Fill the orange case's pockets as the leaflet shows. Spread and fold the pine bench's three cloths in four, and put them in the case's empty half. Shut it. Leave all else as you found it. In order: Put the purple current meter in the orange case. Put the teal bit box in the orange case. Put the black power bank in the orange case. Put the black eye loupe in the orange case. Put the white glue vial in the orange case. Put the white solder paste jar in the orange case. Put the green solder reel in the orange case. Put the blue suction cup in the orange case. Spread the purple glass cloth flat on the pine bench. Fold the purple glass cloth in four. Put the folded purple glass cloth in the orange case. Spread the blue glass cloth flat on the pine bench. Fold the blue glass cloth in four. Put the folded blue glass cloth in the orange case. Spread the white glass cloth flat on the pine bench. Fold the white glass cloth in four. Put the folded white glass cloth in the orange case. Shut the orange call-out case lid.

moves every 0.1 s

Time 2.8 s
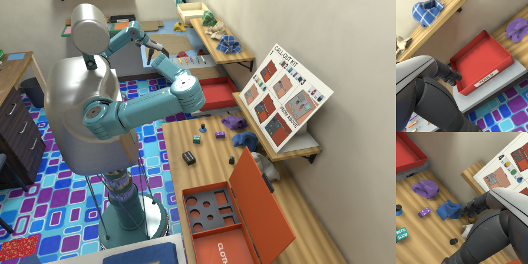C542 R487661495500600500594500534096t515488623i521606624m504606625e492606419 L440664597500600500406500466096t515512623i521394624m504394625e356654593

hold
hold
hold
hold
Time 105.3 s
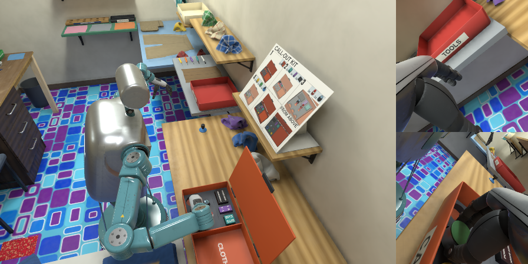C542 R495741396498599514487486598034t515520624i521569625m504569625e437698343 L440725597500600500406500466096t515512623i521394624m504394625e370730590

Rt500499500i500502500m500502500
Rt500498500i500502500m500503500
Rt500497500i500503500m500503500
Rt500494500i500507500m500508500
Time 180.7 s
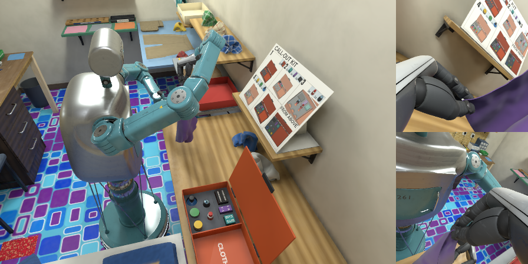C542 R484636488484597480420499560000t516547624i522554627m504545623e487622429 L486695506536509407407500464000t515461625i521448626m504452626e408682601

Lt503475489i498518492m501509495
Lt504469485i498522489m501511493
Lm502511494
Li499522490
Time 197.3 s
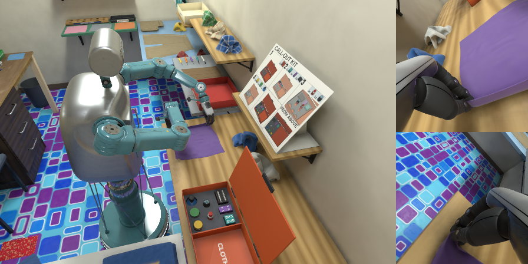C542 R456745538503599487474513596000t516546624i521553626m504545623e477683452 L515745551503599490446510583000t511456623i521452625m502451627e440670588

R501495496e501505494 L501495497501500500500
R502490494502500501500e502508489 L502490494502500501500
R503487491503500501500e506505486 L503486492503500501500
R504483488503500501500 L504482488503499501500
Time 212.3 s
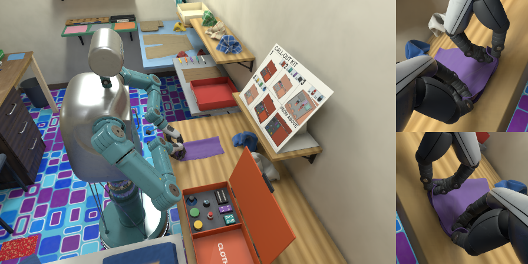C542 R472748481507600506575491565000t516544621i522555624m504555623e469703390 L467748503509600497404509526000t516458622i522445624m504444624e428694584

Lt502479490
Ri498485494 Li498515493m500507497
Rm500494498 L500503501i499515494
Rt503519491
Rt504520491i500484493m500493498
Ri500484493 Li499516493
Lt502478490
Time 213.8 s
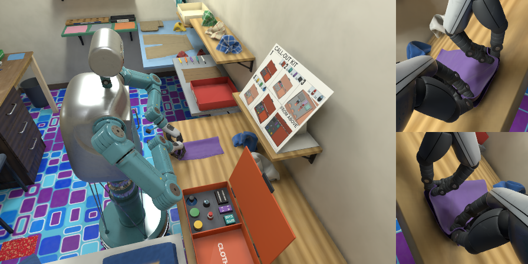C542 R472745480507600505575492565000t516544622i524553624m504552623e469702390 L467745504508600497404509526000t516457622i524447624m505447623e429693584

R504484501t503522490 L504484501
R506484502 L506484501
R506484502i496484493 L507484501
R505486501m501493497 L506486501
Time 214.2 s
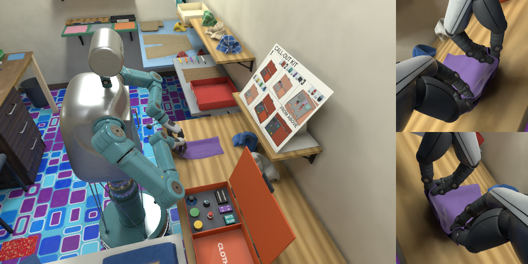C542 R474738481506600505575492565000t515545622i523554625m503553624e472700391 L469738504508600497404509526000t516456622i524447624m504447623e431690585

R505488501t503522489i497483492 L505488501
R504492501 L503491501
R503495501i500482492 L502495501e505494500
R502497500 L501498500
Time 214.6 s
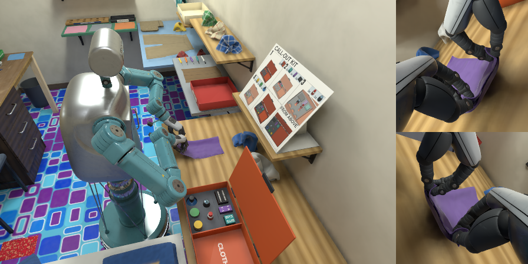C542 R476734481506600505575492565000t513544623i517555625m504553624e474699392 L471734504508600498404509526000t516456622i524447624m504447623e433688585

hold
hold
hold
hold
R502499500e503496500 L503499501
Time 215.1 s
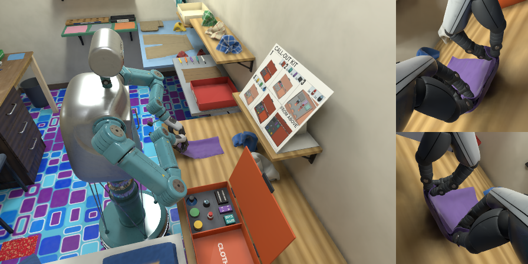C542 R476734481506600505575492565000t513543623i517554625m504553624e474698392 L471734504508600497404509526000t516456622i524447624m504447623e433688585

R505497501500500501500 L505497502500500501500
R509495502500500502500 L510494503
R514492504499500502500 L514491503500500502500
R518489505499500502500 L518489504500500503500
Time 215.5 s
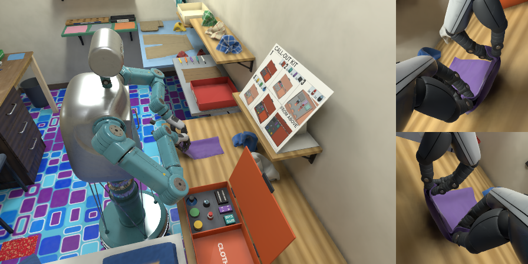C542 R480732482504600505575494565000t513543623i517554625m504553624e476696393 L475732505507600498404507526000t516456622i524447624m504447623e435685586

R520488505499500503500 L520488505500500503500
R522489505499500503500 L522489506500500503500
R523491506499500503500 L523490506499500503500
R523493506499500504500 L524492506499500504500
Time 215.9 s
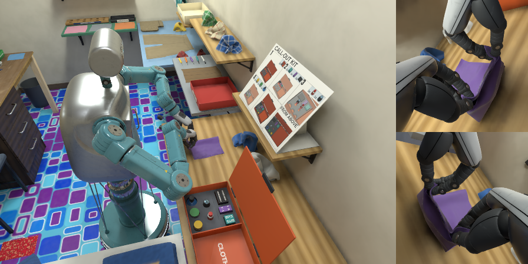C542 R488727484500600503575498566000t513543623i517554625m504553624e480691394 L483727507502600497403503526000t516456622i524447624m504447623e438680586

R524494506499500504500 L524495507499500504500
R524497506499500504500e509489506 L524497506499500504500e508489498
R525499507499500504500 L525498506499500504500
R525501507499500504500 L525501506500500504500
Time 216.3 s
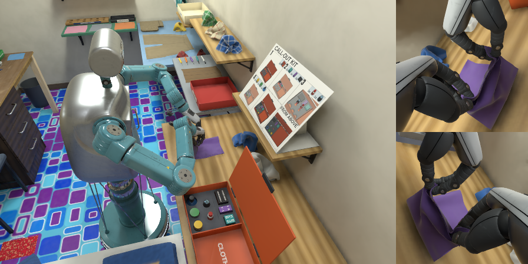C542 R498726487494600501575504566000t513543623i517554625m504553624e483687397 L493726510496600496404497526000t516456622i524447624m504447623e441676585

R525503506498500504500 L524503507500500504500
R524505506498500504500 L524505507499500505500
R523507506499500505500 L524507507499500505500
R523509506499500505500 L523509506499500505500
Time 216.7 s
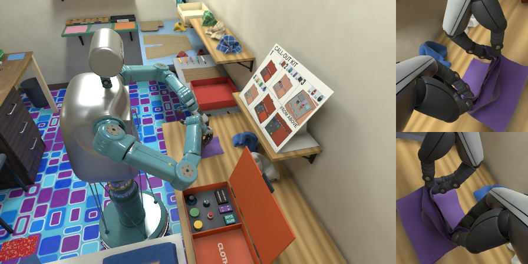C542 R508728489487599499575510565000t513543623i517554625m504553624e485686401 L503728513488599495404490526000t516456622i524447624m504447623e444675583

R523510506499500504500 L522510506500500504500
R522511506499500504500 L522511506500500504500
R522512506498501504500 L522512506499500505500
R521513505498500504500 L522513506499500505500
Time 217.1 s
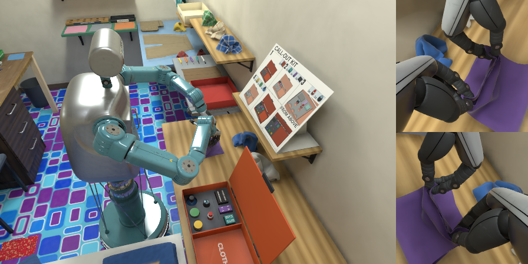C542 R517732492480598497574517565000t513543623i517554625m504553624e486685408 L512732515481598495405483527000t516456622i524447624m504447623e448675578

R520514505499500504500 L521514506499500504500
R520515505499500504500 L519515505500500504500
R519515505498500504500 L519516504500500504500e511500482
R518515505499500504500 L518515504500500504500
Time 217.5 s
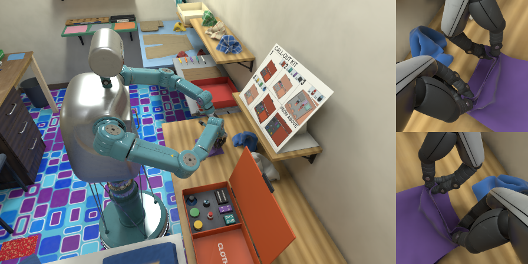C542 R525738494474596494573523565000t513543623i517554625m504553624e487685416 L520738517474596494407477527000t516456622i524447624m504447623e453677571

R516514504499500503500 L516513504500500503500
R513512503499500502500 L513512503500500502500
R510509503 L510509503500500501500
R507507502 L507506502500500501500
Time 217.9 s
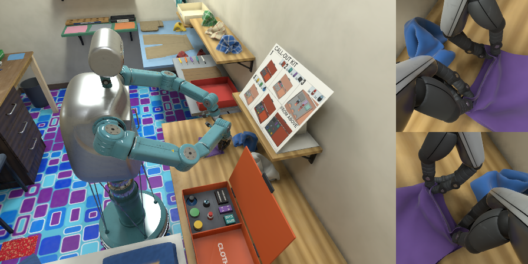C542 R531743495470595493572527564000t513543623i517554625m504553624e487685423 L526743518471595494408473527000t516456622i524447624m504447623e456678564

R504504500500500500500 L504504501
R501502500
hold
hold
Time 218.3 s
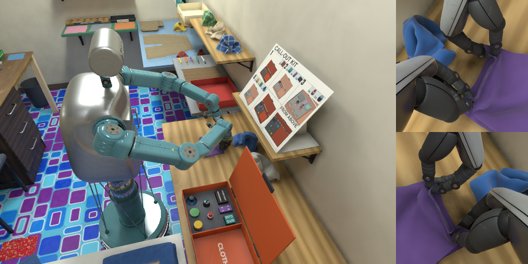C542 R532744495470595493572527564000t513543623i517554625m504553624e487685424 L527744519470595494408473527000t516456622i524447624m504447623e456678562

R500501500
hold
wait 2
R502501500t504521491i503483493m501494497 L502500501t502481492i496512495m500504498
R504501501t503510496i503489496m501498499 L504500501t500492497i496506498m500500499
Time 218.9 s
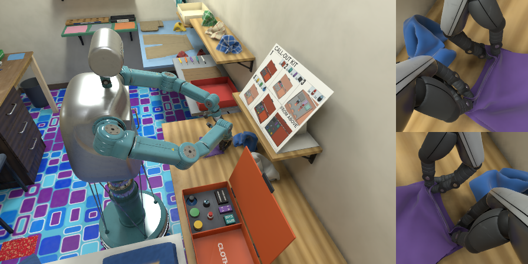C542 R532744495470595493571527565000t515544623i521554625m504552624e487684425 L527744519470595494408473527000t516456622i523447624m504447623e456678562

R505501501t501493501i502504500m500508501 L506500501t499508501i498494500m500492501
R505500501i500503500m500505501 L506500501t500509502i498495501m500495502
R506499501t500486502i500509500m500510501 L506499501t501516502i499489501m500490502
R506498502t500493501i500504500m500503500 L506499501t500508502i500494501m500496501
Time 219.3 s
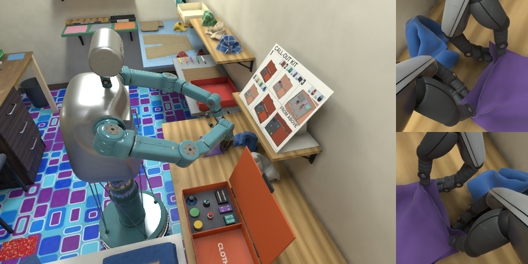C542 R535745496470595493572527564011t515534624i521560625m504561625e487684427 L530744519470595494408473527014t515468624i521439625m504438625e458678560

R506497502t500492500i500507500m500507500 L506498502t500509500i500492500m500492500
R506496502t500498500i500502500m500502500 L506497501t500502500i500498500m500498500
R506495502t500493500i500507500m500507500 L505495501t500506500i500494500m500494500
R505494501t500497500i500503500m500502500 L504493501t500502500i500498500m500498500
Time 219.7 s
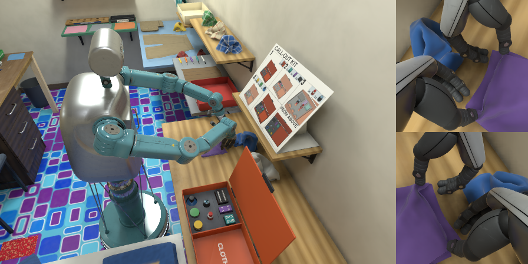C542 R537743497470595493571527565023t515528624i521566625m504566625e487682430 L532742520470595494408473527026t515474624i521433625m504433625e459677557

R503492500t500493500i500507500m500507500 L503491502t500505500i500495500m500495500
R501489499t500498500i500502500m500502500 L501488502t500502500i500498500m500498500
R501483498t500494500i500505500m500506500 L500481504t500505500i500495500m500495500
R500477498500501500500t500498500i500502500m500502500 L500474506t500503500i500498500m500498500
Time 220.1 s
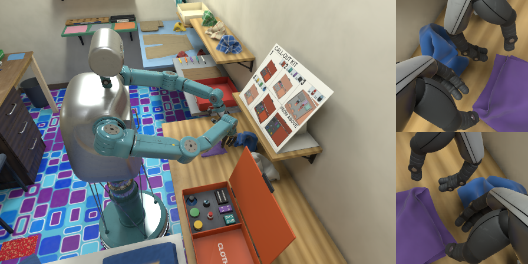C542 R538737496470595493572527564033t515523624i521571625m504571625e488680429 L533736521470595494408473527034t515477624i521428625m504428625e459675559

R494475498500501499500t500495500i500505500m500504500e506491484 L499474508500501498500t500504500i500496500m500496500
R487477497500502497500t500498500i500502500m500502500 L496478511501502495500
R478484496500504495500t500497500i500503500m500503500 L495483512502502492500
R472490497501506494500 L494487512502502490500
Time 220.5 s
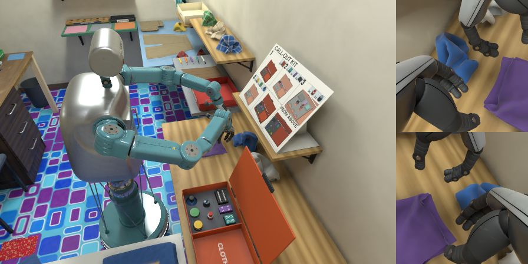C542 R531729495476597495576522561039t515520624i521574625m504575625e490678420 L531727526479598496406480529040t515480624i521426625m504425625e456671567

R469494496501506493500 L493490513502503489500e484496528
R469494497501505493500t500499500i500501500 L492492514502504488500e482496528
R468495497501505493500 L492492515502503488500
R468496497501505493500t500499500i500501500m500501500 L492492515502503488500
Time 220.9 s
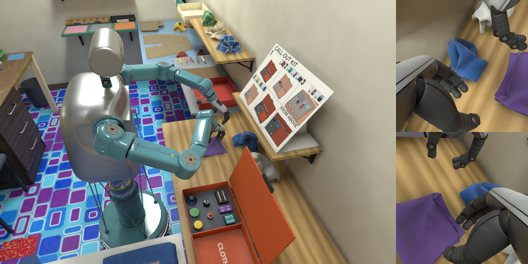C542 R519726494486599498583512555041t515519624i521575625m504575625e488681411 L529724532496600500406496532040t515480624i521425625m504425625e449670579

R469496497500506493500 L492491514502503489500
R470496497500506493500 L492492514502503489500
R472496497501505494500t501499500 L493493514502503490500
R476497498501504495500 L494494512502503491500
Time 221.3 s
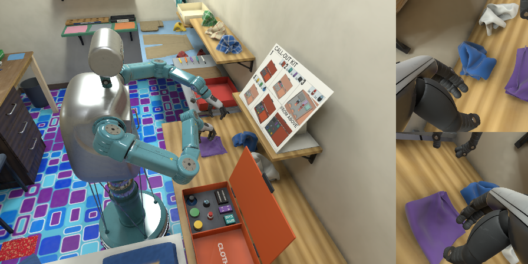C542 R507725493496600500588503548043t515518624i521576625m504576625e486685407 L527720538512599503408510537040t515480624i521425625m504425625e441670587

R483497499500503496500e500501501 L496495508501502493500
R489499499 L497498504501501496500
R495499500499501499500 L499499502
hold
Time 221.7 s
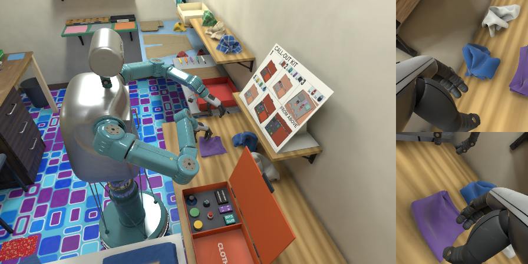C542 R503724492499600500589501546043t515518624i521576625m504576625e486685408 L526719539517599504409514538040t515480624i521425625m504425625e437671590

R500500500500500500500
hold
hold
R500504502500502499500
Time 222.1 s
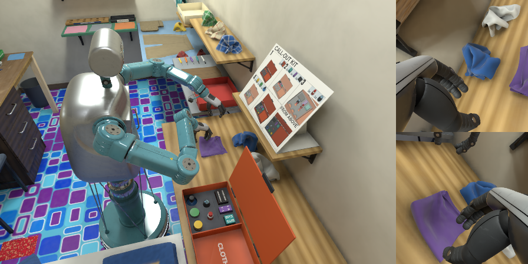C542 R503724492500600500589500546043t515518624i521576625m504576625e486685408 L526719539517599504409514538040t515480624i521425625m504425625e438670590

R501508506501505498500
R501515511502509496500t500504500i500497500m500499500
R501521514502512494500t500502500i500498500m500498500
R501524515502514493500t500503500i500498500
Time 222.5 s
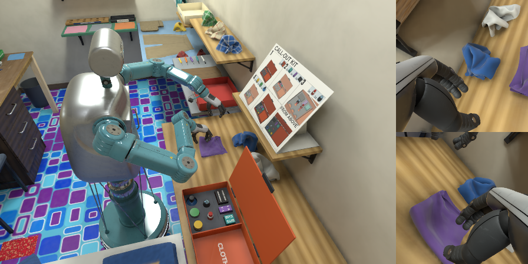C542 R504731497506600502594494533039t516520624i521574625m504575625e484690413 L526719539517599504409514538040t515480624i521425625m504425625e438670590

R501525513502514493500t500508499i500495499m500497499
R501523509502509495500t500501500i500499500m500499500
R501521506t500498500
R501519503e497504502
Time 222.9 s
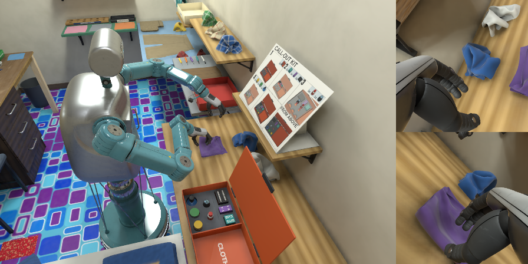C542 R505741501512599503597488522036t515522624i521572625m504574625e480696420 L526719539517599504409514538040t515480624i521425625m504425625e438670590

R501516501
R501511500i500501500
R500507500
hold
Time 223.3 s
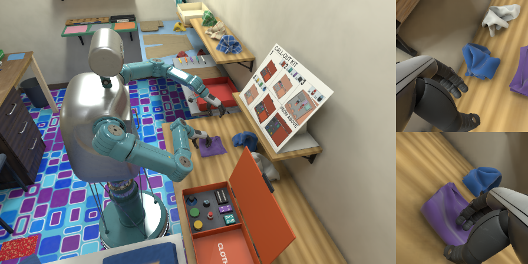C542 R505745501512599503597488523038t515520624i521573625m504574625e480697420 L526719539517599504409514538040t515480624i521425625m504425625e438670590

R500501500
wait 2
R501501500
R501502500
R500503500
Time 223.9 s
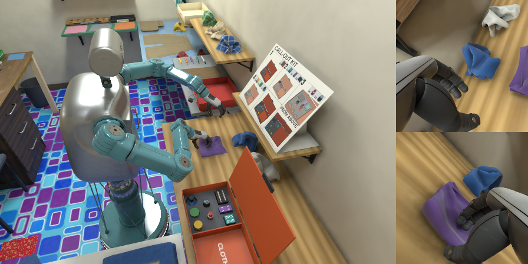C542 R505745501512599503597488523038t515520624i521573625m504574625e479697420 L526719539517599504409514538040t515480624i521425625m504425625e438670590

R500503500
R500503500
Rt500505500i500497500m500498500
Rt500501500i500498500
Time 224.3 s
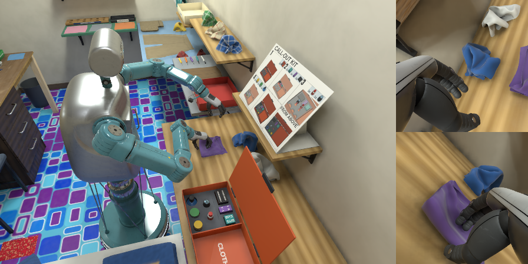C542 R505746501512599503597488523035t516522624i521572625m504573625e479698420 L526719539517599504409514538040t515480624i521425625m504425625e438670590

Rt500504500i500498500
Rt500510498i500493499m500496499
R501502500t500502500i500499500m500499500
Rt500506499i500495499m500497499
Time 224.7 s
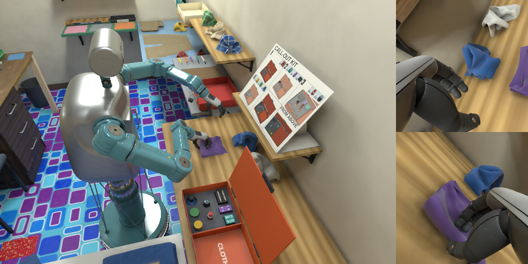C542 R505747501512599503597488523026t516528623i521568625m504570625e479698420 L526719539517599504409514538040t515480624i521425625m504425625e438670590

R500502500t500496501i500501500m500501500
R500503500t500503500i500497500m500499500
R500504500t500508498i500494499m500497500
Rt501510498i500493499
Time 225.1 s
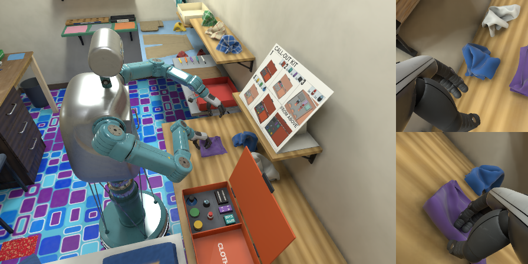C542 R505747501512599503597488523019t515532623i521563624m504568625e479698420 L526719539517599504409514538040t515480624i521425625m504425625e438670590

R501504500t501508498m500497499
Rt501509498i499494499m500496499
Rt500506499
R500503499t500504499i500497499m500497500
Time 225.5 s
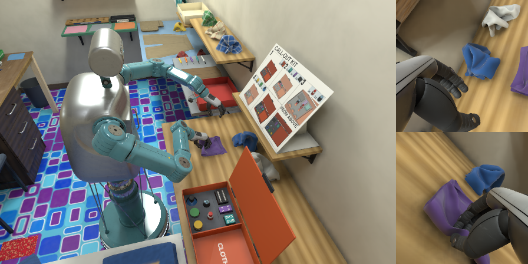C542 R506748501512599503597488523006t516540621i520558623m504564624e479698420 L526719539517599504409514538040t515480624i521425625m504425625e438670590

Rt500499501i500499500
Rt500496502i500501501m500499501
R499504500t499495502i500502501m500500501
Rt499495502
R499504499
Rm500499501
Rt500496501
Rt500501500i500497500m500497500
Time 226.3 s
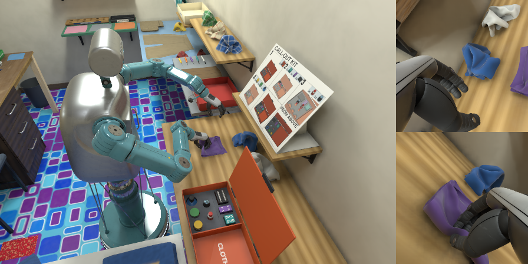C542 R506748501512599503597487523007t516539622i521559624m504563625e479698420 L526719539517599504409514538040t515480624i521425625m504425625e438670590

Rt501508497i500493498m500495498
R499504499t501511496i500491497m500495498
Ri500493498m500496499
Rt501516494i499489496m500495499
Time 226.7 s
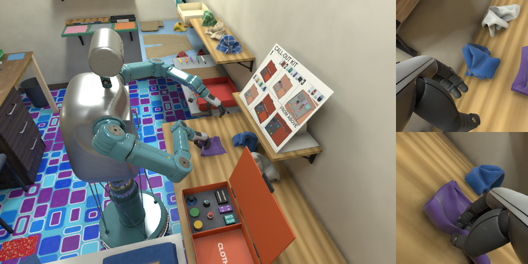C542 R506748501512599503597487523001t516541622i521556624m504559623e479698420 L526719539517599504409514538040t515480624i521425625m504425625e438670590

Rt502518492i499487495m500494498
Rt502519492i499486495m500494498
Rt502520491i499485494m500494498
R500504499
Rt502521491i500484494m501493498
hold
Rt503521490
